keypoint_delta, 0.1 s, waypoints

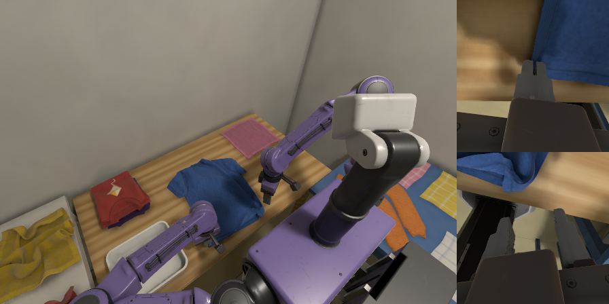R 170 743 460, 6 100 -3, 46 0 89, 47. L -71 835 312, 0 100 0, 89 0 46, 2. Base. Camera 865, 1 73 68, 100 -1 0

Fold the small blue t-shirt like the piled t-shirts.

R497508492511500500486500510 L500500499504500504496500500 B500500500
